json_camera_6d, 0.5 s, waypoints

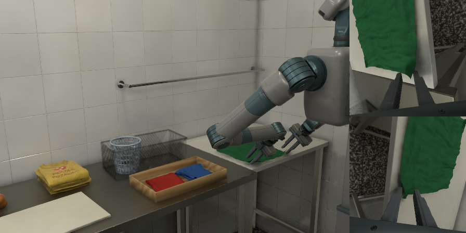R 652 191 2012, -36 63 69, -47 -76 45, 28. L 410 233 1860, -36 63 69, 46 76 -46, 28. Base. Camera 710, -2 -97 -24
{"right": {"position": [0.652, 0.191, 2.012], "rotation": [-0.809, 0.158, -0.566, -0.466, -0.759, 0.454], "gripper": 0.028}, "left": {"position": [0.410, 0.233, 1.860], "rotation": [0.812, -0.155, 0.563, 0.461, 0.761, -0.456], "gripper": 0.028}, "base": [0.000, 0.000, 0.000]}

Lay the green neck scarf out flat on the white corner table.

{"right": {"position": [0.664, 0.163, 1.988], "rotation": [-0.809, 0.158, -0.566, -0.465, -0.759, 0.455], "gripper": 0.040}, "left": {"position": [0.424, 0.202, 1.833], "rotation": [0.813, -0.156, 0.562, 0.461, 0.762, -0.455], "gripper": 0.040}, "base": [0.000, 0.000, 0.000]}
